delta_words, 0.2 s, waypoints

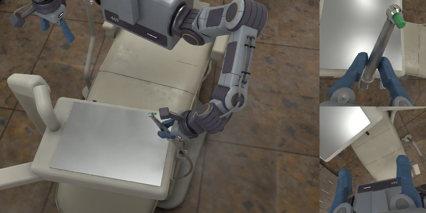R -286 679 661, 0 100 0, -85 0 52, 72. L 0 874 467, -64 73 22, 34 1 94, 16. Base. Camera 1880, -1 85 53, 100 2 0

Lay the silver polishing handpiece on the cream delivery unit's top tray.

R right 0 tipaway 0 L left 31 down 4 away 8 tipnear 4 tipright 12 close 16 B500500500
